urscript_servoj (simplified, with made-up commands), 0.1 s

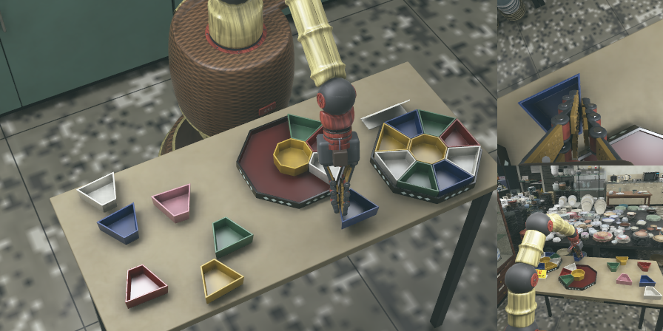R joints 13 21 20 80 -7 35 24, 755 -181 857, 37 -16 -92, -51 -86 -5, 3. Torso joints 13. Camera 1572 -971 2439, -51 34 -79, 56 83 -1
servoj([0.2186, 0.3668, 0.3483, 1.4024, -0.1281, 0.6179, 0.4161])
rq_move(249)
set_torso([0.013])

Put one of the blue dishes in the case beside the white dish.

servoj([0.2322, 0.3132, 0.3339, 1.4263, -0.1083, 0.6605, 0.3811])
rq_move(255)
